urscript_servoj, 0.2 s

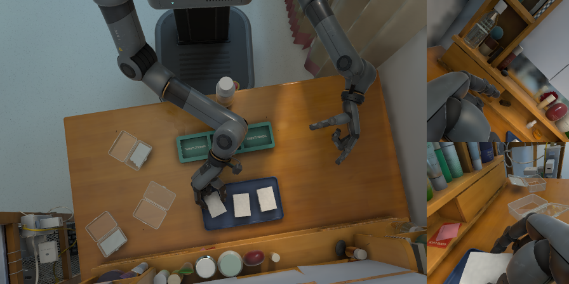R joints 31 1 -48 75 -27 -88 146, 639 3 45, 65 24 -72, 25 -96 -10, 22, tips 17 19 124, 26 71 125, 6 44 73, -13 40 65. L joints -20 13 21 125 73 -46 39, 501 330 134, 53 -83 -18, -83 -55 8, 71, tips 17 13 122, 29 -105 124, 6 -44 75, -13 -40 67. Torso joints 595. Base. Camera 688 4 1449, -16 1 -99, 5 100 0
servoj([0.5328, 0.0116, -0.8291, 1.3058, -0.4731, -1.5284, 2.5535]) # right
rq_move(196) # right
set_thumb([0.017, 0.019, 0.124]) # right
set_index([0.026, 0.071, 0.125]) # right
set_middle([0.006, 0.044, 0.073]) # right
set_ring([-0.013, 0.040, 0.065]) # right
servoj([-0.3569, 0.2322, 0.3694, 2.1788, 1.2687, -0.8062, 0.6774]) # left
rq_move(67) # left
set_thumb([0.017, 0.013, 0.122]) # left
set_index([0.029, -0.105, 0.124]) # left
set_middle([0.006, -0.044, 0.075]) # left
set_ring([-0.013, -0.040, 0.067]) # left
set_torso([0.595])
set_base([0.000, 0.000, 0.0000])

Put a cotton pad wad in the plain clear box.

servoj([0.5181, 0.0682, -0.7955, 1.4468, -0.4445, -1.5571, 2.4480]) # right
rq_move(201) # right
set_thumb([0.017, 0.020, 0.124]) # right
set_index([0.026, 0.069, 0.125]) # right
servoj([-0.3575, 0.2313, 0.3677, 2.1799, 1.2662, -0.8053, 0.6778]) # left
rq_move(66) # left
set_index([0.029, -0.105, 0.123]) # left
set_ring([-0.013, -0.041, 0.067]) # left
set_base([0.000, 0.000, 0.0001])
